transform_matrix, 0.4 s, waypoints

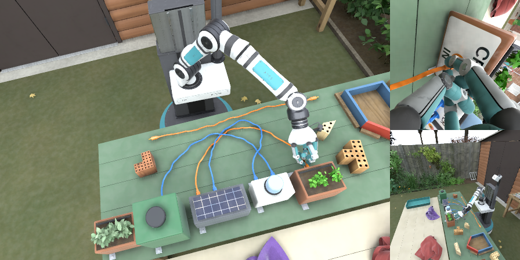R 700 392 66, 79 5 -61, 54 -55 64, 31, tips 0 30 96, 2 -16 146, 16 22 108, -14 -2 145, 16 4 113. Base. Camera 986 -10 1028, -48 -1 -88, 16 98 -10
matrix: 0.306 0.536 0.787 0.700 0.831 -0.554 0.054 0.392 0.465 0.637 -0.615 0.066; gripper: 0.031; thumb: 0.000 0.030 0.096; index: 0.002 -0.016 0.146; middle: 0.016 0.022 0.108; ring: -0.014 -0.002 0.145; little: 0.016 0.004 0.113
base: 0.000 0.000 0.000

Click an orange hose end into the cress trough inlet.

matrix: 0.309 0.539 0.784 0.697 0.831 -0.554 0.054 0.391 0.464 0.634 -0.619 0.062; gripper: 0.025; thumb: 0.000 0.028 0.100; index: 0.005 -0.004 0.148; middle: 0.016 0.022 0.109; ring: -0.005 0.006 0.147; little: 0.019 0.006 0.107
